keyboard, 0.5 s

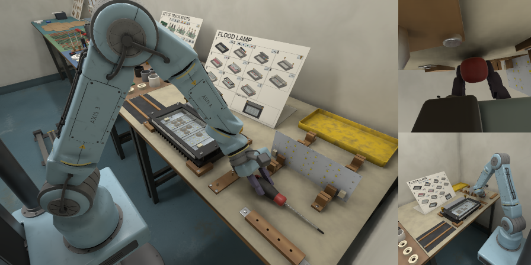R 149 475 365, 48 69 -53, 74 0 67, 32. Base. Camera 499, -2 61 79, 100 3 0

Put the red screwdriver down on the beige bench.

> f4 z15
